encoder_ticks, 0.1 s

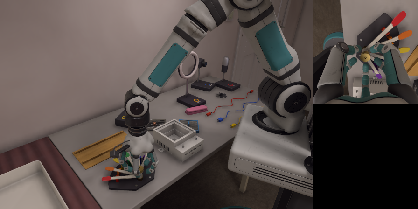R joints -34 26 118 0 36 102, 443 260 61, 0 0 -100, 37 -93 0, 47, tips 0 -31 147, 29 -9 146, 18 26 146, -19 25 146, -31 -11 147. Torso joints 608. Base. Camera 119 756 611, 41 -79 -46, -89 -46 0
1660,2344,3386,2047,2462,3212,47,0,-31,147,29,-9,146,18,26,146,-19,25,146,-31,-11,147,608,0,0,2048

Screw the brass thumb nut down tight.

1661,2317,3389,2049,2481,3210,63,0,-40,147,39,-13,146,24,33,147,-23,33,146,-39,-13,147,608,0,0,2048
